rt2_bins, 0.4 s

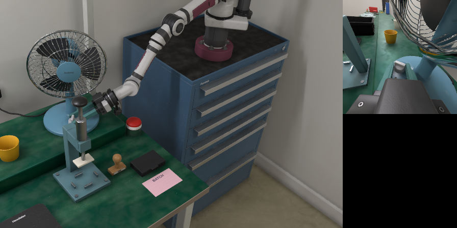R 475 -519 873, 43 -80 -41, -88 -48 0, 31. Camera 1595 -179 1788, -80 1 -60, -5 99 9

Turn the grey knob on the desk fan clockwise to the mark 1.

0 128 129 127 128 129 109 117
